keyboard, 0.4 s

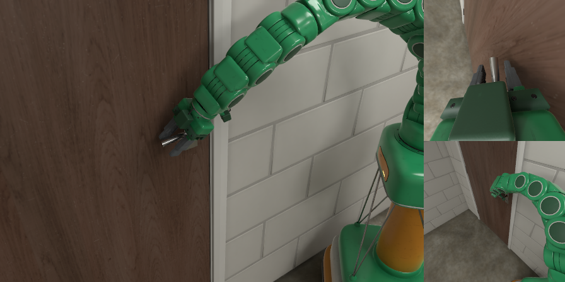R -107 569 832, -62 78 6, -52 -47 72, 44. Camera 1576, 0 56 83, 100 0 0

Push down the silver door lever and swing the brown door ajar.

> a2 f3
